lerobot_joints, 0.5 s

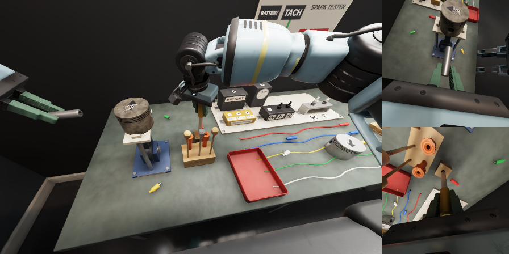R joints 138 20 -101 88 -88 92 -69, 572 -108 168, 18 -19 -96, 70 72 -2, 23. L joints -15 118 53 96 145 -73 113, 503 285 262, 2 -64 -77, -100 -1 -1, 19. Torso joints 347. Base. Head -9 46. Camera 214 -12 468, 68 -11 -72, -15 -99 0
{"right_j1.pos": 137.8, "right_j2.pos": 19.9, "right_j3.pos": -100.7, "right_j4.pos": 88.5, "right_j5.pos": -88.2, "right_j6.pos": 92.0, "right_j7.pos": -69.2, "right_grip.pos": 21, "left_j1.pos": -15.3, "left_j2.pos": 117.7, "left_j3.pos": 53.2, "left_j4.pos": 96.0, "left_j5.pos": 145.0, "left_j6.pos": -72.7, "left_j7.pos": 113.0, "left_grip.pos": 17, "t1.pos": 346.5, "forward.pos": 0.0, "left.pos": 0.0, "turn_left.pos": 0.0, "pan.pos": -8.9, "tilt.pos": 46.2}

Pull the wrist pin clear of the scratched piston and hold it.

{"right_j1.pos": 136.3, "right_j2.pos": 20.0, "right_j3.pos": -101.4, "right_j4.pos": 89.0, "right_j5.pos": -89.5, "right_j6.pos": 90.7, "right_j7.pos": -68.5, "right_grip.pos": 0, "left_j1.pos": -15.3, "left_j2.pos": 117.7, "left_j3.pos": 53.2, "left_j4.pos": 96.0, "left_j5.pos": 145.1, "left_j6.pos": -72.7, "left_j7.pos": 112.9, "left_grip.pos": 0, "t1.pos": 346.5, "forward.pos": 0.0, "left.pos": -0.2, "turn_left.pos": 0.0, "pan.pos": -8.8, "tilt.pos": 46.2}
